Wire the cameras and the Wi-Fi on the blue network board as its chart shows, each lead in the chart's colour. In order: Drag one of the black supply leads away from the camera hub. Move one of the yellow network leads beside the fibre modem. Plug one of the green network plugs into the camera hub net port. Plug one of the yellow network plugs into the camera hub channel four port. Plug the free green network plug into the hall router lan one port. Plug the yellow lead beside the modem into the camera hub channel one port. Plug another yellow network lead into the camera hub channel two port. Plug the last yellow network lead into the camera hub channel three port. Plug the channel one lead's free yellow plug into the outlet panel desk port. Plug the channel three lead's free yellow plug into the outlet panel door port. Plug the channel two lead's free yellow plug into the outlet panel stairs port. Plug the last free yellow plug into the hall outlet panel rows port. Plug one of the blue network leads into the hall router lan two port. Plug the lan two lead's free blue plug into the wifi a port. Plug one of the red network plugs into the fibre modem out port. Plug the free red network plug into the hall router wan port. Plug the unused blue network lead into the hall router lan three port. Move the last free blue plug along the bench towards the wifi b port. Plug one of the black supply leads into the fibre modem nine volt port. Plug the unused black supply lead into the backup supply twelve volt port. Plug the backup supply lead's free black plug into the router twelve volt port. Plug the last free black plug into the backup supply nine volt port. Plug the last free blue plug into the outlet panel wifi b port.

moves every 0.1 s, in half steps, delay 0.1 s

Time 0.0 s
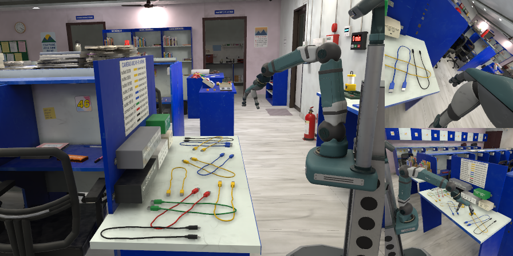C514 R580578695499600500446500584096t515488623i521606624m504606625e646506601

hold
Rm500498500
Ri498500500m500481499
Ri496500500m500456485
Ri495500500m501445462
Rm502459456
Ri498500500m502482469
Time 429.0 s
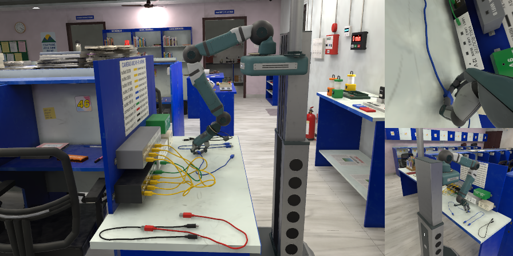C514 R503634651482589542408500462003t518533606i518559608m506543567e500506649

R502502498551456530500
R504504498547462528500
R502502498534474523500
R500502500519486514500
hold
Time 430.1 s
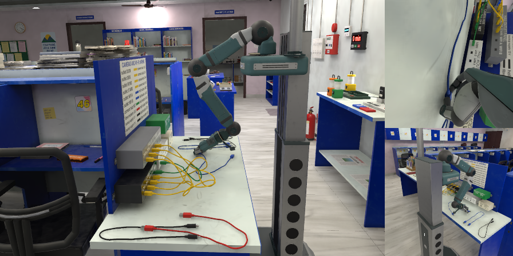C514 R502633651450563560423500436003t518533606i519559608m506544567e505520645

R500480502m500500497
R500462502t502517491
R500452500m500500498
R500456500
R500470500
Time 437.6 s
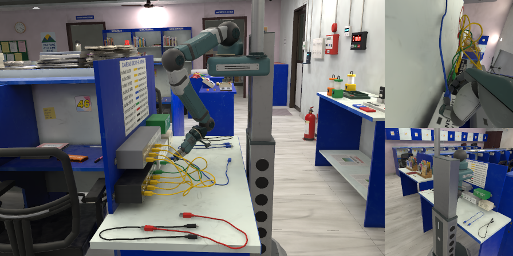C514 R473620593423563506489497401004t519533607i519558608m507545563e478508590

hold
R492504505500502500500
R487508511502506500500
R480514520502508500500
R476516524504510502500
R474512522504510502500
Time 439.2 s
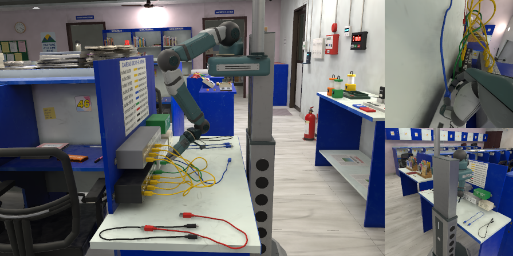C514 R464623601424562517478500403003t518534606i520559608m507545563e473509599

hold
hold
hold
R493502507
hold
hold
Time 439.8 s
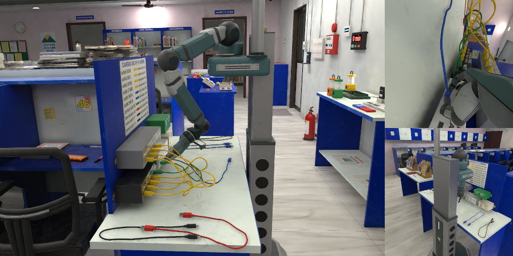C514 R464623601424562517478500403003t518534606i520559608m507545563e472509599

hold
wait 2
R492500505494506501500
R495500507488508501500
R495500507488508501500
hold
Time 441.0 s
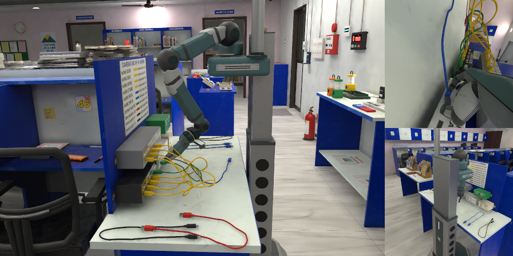C514 R464623601423561518479504402002t518535606i520559608m507545563e472508599

R494502505500502500500
R494502505492506501500
R496500504488508499500
hold
R496500504496504500500
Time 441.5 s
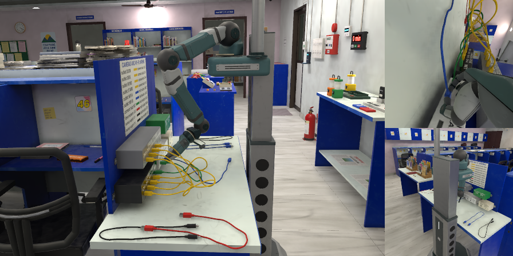C514 R464623601424562518477501403002t518535606i520559608m507545563e472508599

hold
hold
R494500505492506501500
R495502507484510501500
R495500507480512502500
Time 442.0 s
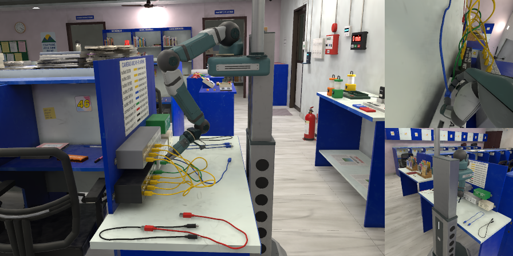C514 R464623601424563517475495403003t517534606i520559608m507545563e473510600

R493500507480512502500
hold
R495502507502500502500
R497502506514494501500
R496500504520492498500
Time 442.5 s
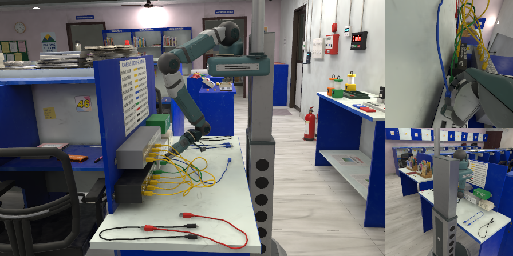C514 R464623601423562515472489405003t516535606i520559608m507545563e473512601

R496500504522490498500
R498502504524490498500
R498502504524488498500
R498502504524488498500
hold
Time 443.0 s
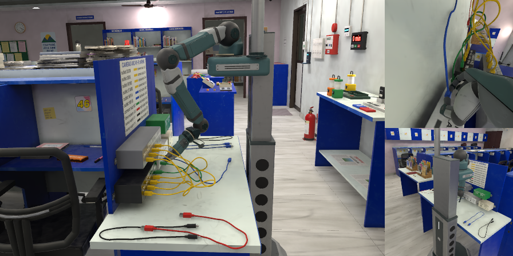C514 R463623601422560519482508402003t518534606i519559609m507545563e472507599

hold
R497502508496506498500t502516490i503482488
R497502508488512499500
R497502508484514499500
R497500508484512499500
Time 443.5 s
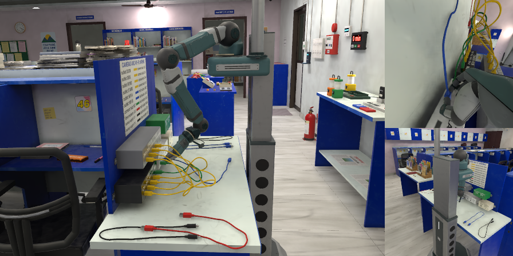C514 R464623601423562518480504402003t518534607i518559609m507545563e472508599

R495500509490508501500
R495500509496506500500
hold
hold
Rt503518489i504480486
R493498511t503519488
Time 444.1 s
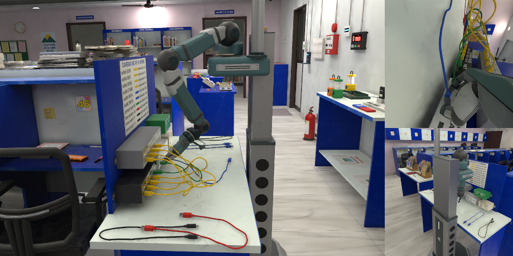C514 R464623601424562517477500403003t517534607i518559609m507545563e472509599

R491498511i504479485
R489500509500504500500i504479485
R485500509500504500500
R481502510500506500500
R477502510
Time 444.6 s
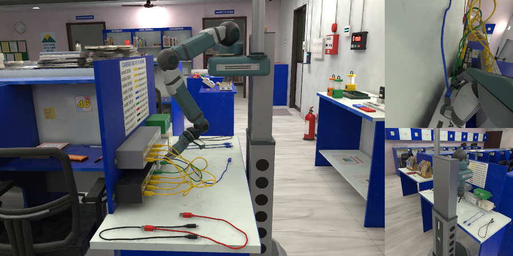C514 R463623601424562518477500403003t517534606i519560608m507545563e472508600

R477502508
R477502508t503519488i504479487
R479502508500504500500
hold
hold
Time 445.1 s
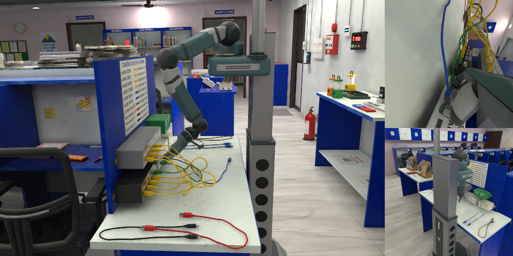C514 R461622601424562519475500403003t520535605i518561608m507545563e471507600

hold
hold
R495504507
R499504508
R503504508500500500500
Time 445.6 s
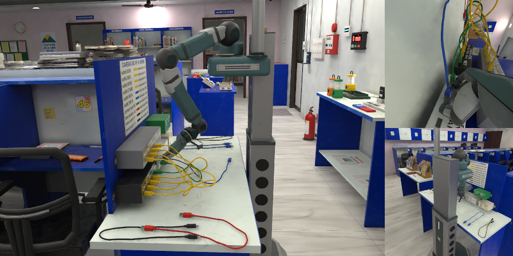C514 R461622602424562520475499403003t520535605i518561608m507545563e471507601

R505504508
hold
hold
hold
hold
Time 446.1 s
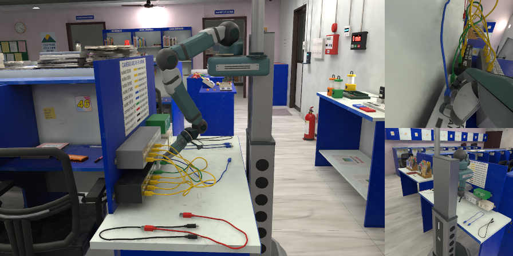C514 R461622602424562519475499403003t519536605i518561609m507545563e471508601

hold
R500500502500500500500
hold
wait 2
R500500500
hold
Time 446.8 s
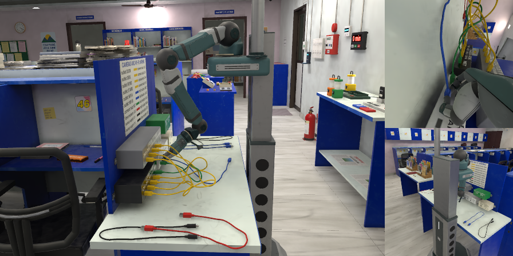C514 R461622601423562519475499403003t520535605i518561609m507545563e471508600

hold
hold
Rt500514493i503483490
Rt500504498i501495497
Rt500499500i499502500
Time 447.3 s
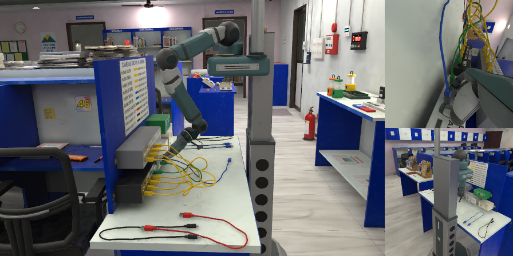C514 R461622601424562518475498403003t520535606i520560610m507545563e471508600

Rt500497500i498504500
Rt500495500i499507500m500500501
Rt499494501i499506499m500499505
Rt498496500i499506498m500500506
Rt498499500m500500506
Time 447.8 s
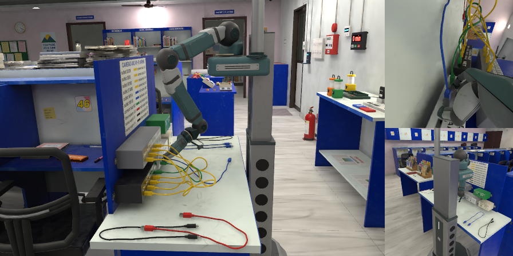C514 R461622601424562518475499403011t519528606i518564608m507544567e471508600

R500500500t499501500m500500506
R506494503502500500500m500499505
R514486505502498500500
R528474501502496500500i500500501
R540464498502492500500i500498500m500500501
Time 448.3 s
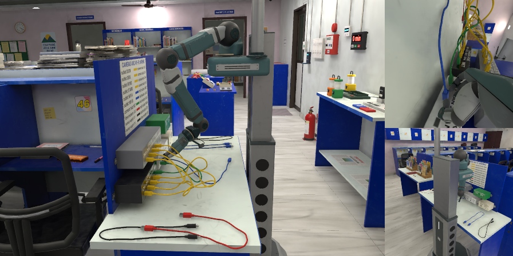C514 R464620602424562518477500403012t518529606i517568607m507543574e472506599

R546460496500490500500i500497500
R546466498500490500500
R538476499500492500500
R526484500500494500500
hold
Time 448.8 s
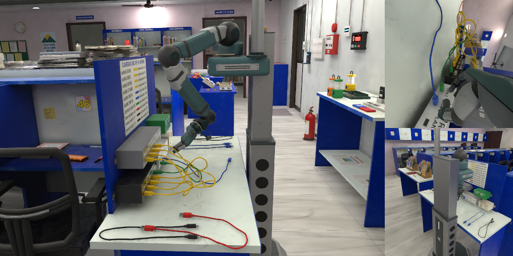C514 R475612601423562512485500401010t518529606i517565607m507543574e474504593

hold
R500500500
hold
B499500500
B491500500
B478500501
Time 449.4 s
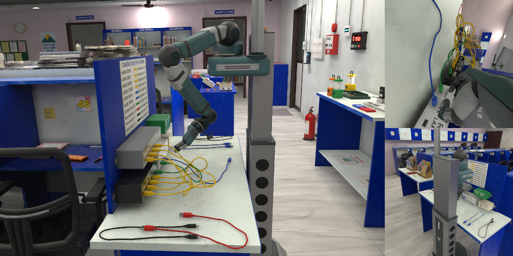C514 R476612601423563512485500401010t518529606i517565607m507543574e476504593

B462500501
B450500502
B441500503
B438500503
B439500503
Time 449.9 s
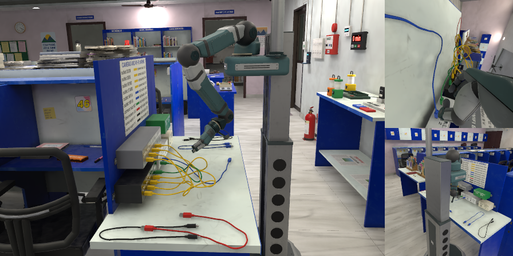C514 R502612598423562511485500401010t518529606i517565607m507543574e501504590

B443500503
B452500502
B465500501
B481500501
hold
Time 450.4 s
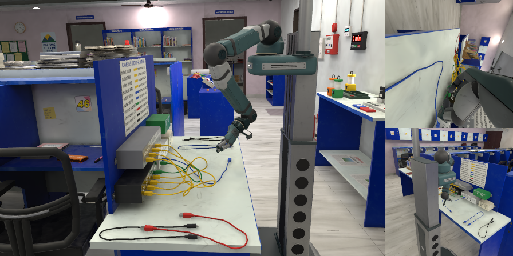C514 R524611596422562511486500401010t518529606i517565607m507543574e523504588

hold
hold
hold
hold
R503500510494508494500t499495500i499505500
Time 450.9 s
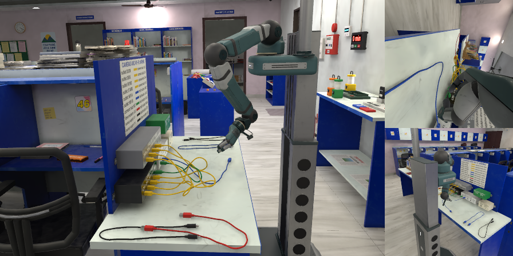C514 R524612596423562511486500401010t518529606i517565607m507543574e523504588

R508498519487516487500
R517496537478530476500
R522494550467544466500i500501500
R527494564459558461500
R530492570453568460500
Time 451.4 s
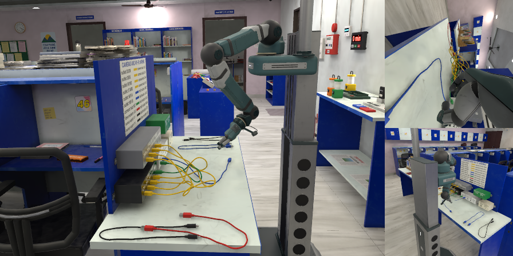C514 R529611606443581515454485412018t517524606i517570608m507543574e518504596

R532492574451576462500
R532492574449582464500
R532498572447584468500
R531506566448586472500
R524522552448582476500
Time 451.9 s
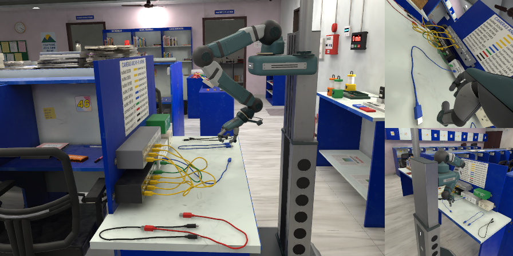C514 R539611623479598500405480476018t517524606i517570608m507543574e510507620

R517538537448578478500
R510552521452566482500
R505556512459556485500
R502546506469540488500
R502530504481526493500
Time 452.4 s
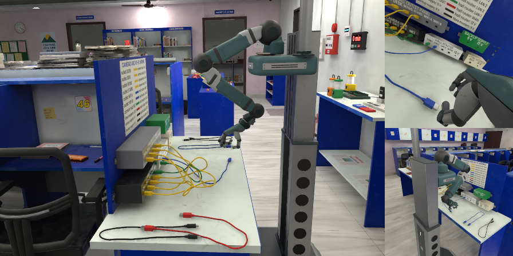C514 R541623627486594470406497535018t517524606i517570608m507543574e511515633

R502514502492512497500
hold
hold
hold
hold
R497504486500490500500t500501500i500499500
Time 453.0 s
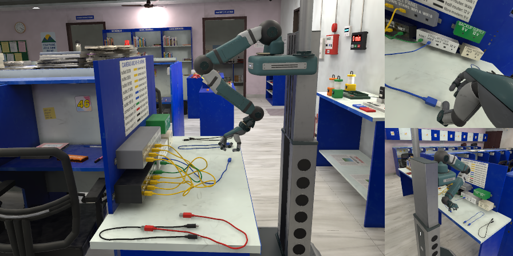C514 R542625627486593467408500540018t517524606i517570608m507543574e512516634

R494508468500482500500t501505498i501495498m500500498
R492514454500474500500t500502499i500498499m499500500
R492520450500474498500t501506498i501495498m500500498
R493528466500482498500t500500501i500499501m500500501
R497534484500492500500t500503500i500496500m500500498
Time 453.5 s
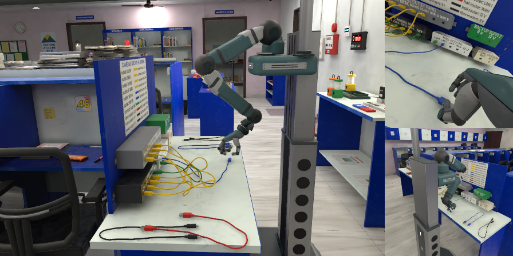C514 R540629618492593465403500523010t517529605i518565606m506543573e514516620

R500534496t500497502i500502502m500500502
R502526500t500498501i500502501m500500501
R500514500
hold
hold
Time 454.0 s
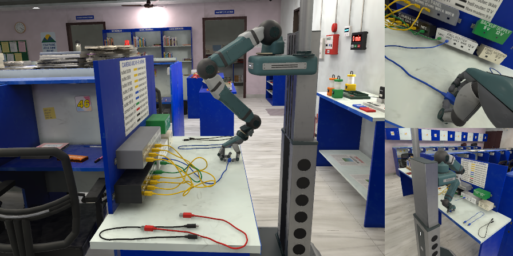C514 R540634617492593465402500522013t517527606i518567608m506543574e516520619

hold
Rt500503500i500496500
Rt500505500i500495500
Ri500495500
Ri500495500
